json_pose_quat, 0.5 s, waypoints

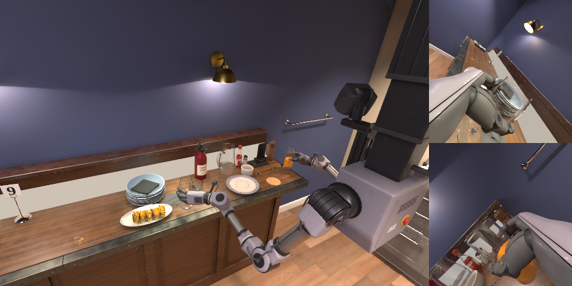R 689 -331 136, 49 87 -12, 87 -49 0, 53, tips 14 13 124, 24 80 125, 5 82 125, -14 82 121, -35 80 110. L 639 488 145, 98 -1 -17, -1 -100 1, 74, tips 14 -6 126, 25 -94 126, 5 -96 125, -15 -92 121, -37 -91 108. Base. Camera -274 846 864, 79 -45 -41, -47 -88 5
{"right": {"position": [0.689, -0.331, 0.136], "rotation": [0.334, -0.646, -0.379, -0.572], "gripper": 0.053, "thumb": [0.014, 0.013, 0.124], "index": [0.024, 0.080, 0.125], "middle": [0.005, 0.082, 0.125], "ring": [-0.014, 0.082, 0.121], "little": [-0.035, 0.080, 0.110]}, "left": {"position": [0.639, 0.488, 0.145], "rotation": [0.004, 0.766, 0.000, 0.643], "gripper": 0.074, "thumb": [0.014, -0.006, 0.126], "index": [0.025, -0.094, 0.126], "middle": [0.005, -0.096, 0.125], "ring": [-0.015, -0.092, 0.121], "little": [-0.037, -0.091, 0.108]}, "base": [0.000, 0.000, 0.000]}

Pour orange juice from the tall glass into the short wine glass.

{"right": {"position": [0.721, -0.241, 0.204], "rotation": [0.374, -0.616, -0.425, -0.547], "gripper": 0.038, "thumb": [0.017, 0.043, 0.117], "index": [0.023, 0.064, 0.123], "middle": [0.005, 0.071, 0.123], "ring": [-0.014, 0.078, 0.121], "little": [-0.034, 0.079, 0.110]}, "left": {"position": [0.602, 0.438, 0.192], "rotation": [0.058, 0.763, -0.069, 0.640], "gripper": 0.059, "thumb": [0.018, -0.032, 0.124], "index": [0.024, -0.080, 0.127], "middle": [0.005, -0.086, 0.125], "little": [-0.038, -0.091, 0.108]}}
